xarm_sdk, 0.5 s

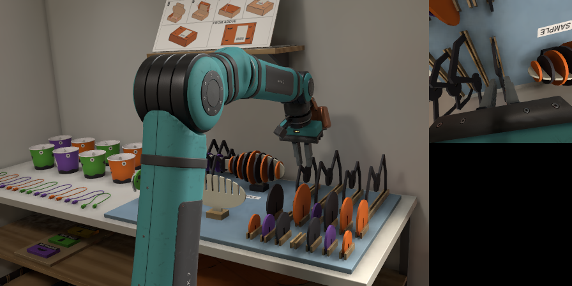R 811 70 124, 26 1 -97, -3 100 0, 18. Camera -346 -433 475, 80 56 -22, 56 -83 -6
arm.set_servo_cartesian([810.8, 70.0, 123.8, -179.9, 15.0, -178.4])
arm.set_gripper_position(137)

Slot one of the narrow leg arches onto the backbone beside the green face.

arm.set_servo_cartesian([810.6, 69.6, 94.4, -179.9, 15.0, -178.4])
